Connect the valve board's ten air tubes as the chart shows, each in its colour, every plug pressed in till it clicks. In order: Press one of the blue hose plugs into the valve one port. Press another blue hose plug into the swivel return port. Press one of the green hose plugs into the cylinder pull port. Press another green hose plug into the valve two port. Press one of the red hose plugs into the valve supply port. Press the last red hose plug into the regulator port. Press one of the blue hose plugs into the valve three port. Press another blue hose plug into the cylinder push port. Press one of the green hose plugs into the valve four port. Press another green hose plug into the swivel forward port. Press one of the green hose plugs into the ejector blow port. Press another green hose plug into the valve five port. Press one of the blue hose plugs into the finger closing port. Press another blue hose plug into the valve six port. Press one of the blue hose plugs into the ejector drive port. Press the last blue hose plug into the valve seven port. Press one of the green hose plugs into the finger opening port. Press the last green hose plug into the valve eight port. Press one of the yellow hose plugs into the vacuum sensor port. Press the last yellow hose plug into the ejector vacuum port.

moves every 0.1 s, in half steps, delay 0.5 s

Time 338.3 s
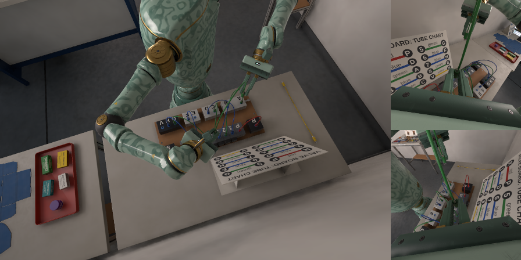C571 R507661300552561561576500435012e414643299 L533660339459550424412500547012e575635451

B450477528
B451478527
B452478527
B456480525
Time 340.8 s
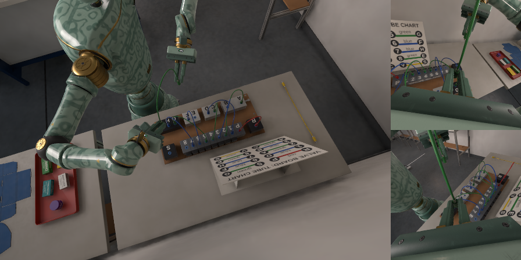C571 R459661309532560573592500460012e372643281 L473660353483550415402500520012e484635473

R514592502 L514594502
R513598500 L512600503
R513602500498500501500 L511604504500498500500
R512602501 L511602504
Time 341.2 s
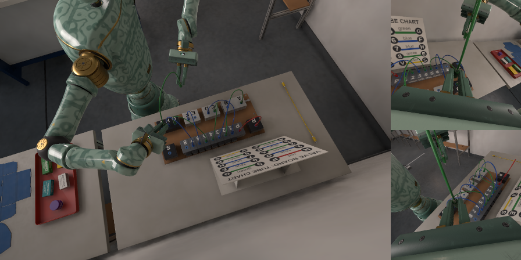C571 R462669309531560573592500461012e373643281 L475668354483550415402500519012e484640473

R508602503 L508602503
R505600502499500498500 L505602502
R503594501 L503596501
R502580499498500501500 L501580502
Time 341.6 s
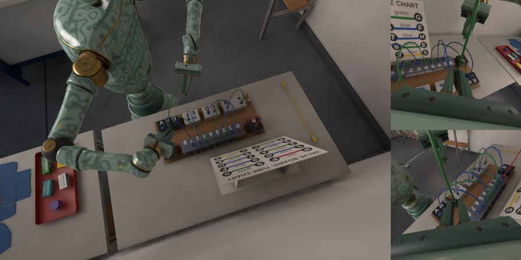C571 R465690310531560574592500461012e377645281 L478689354484550415402500518012e484653473

R500560500498500501500 L499562503500498500500
R498538501 L499540503
R497520499 L500520500
R498508501 L502508499
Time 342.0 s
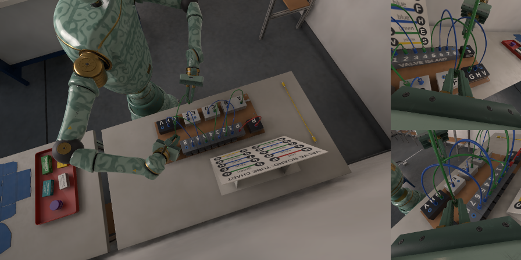C571 R467711310531560574592500461012e385648280 L480711354484550415402500518012e481668472

hold
L498500501
R500500500
hold
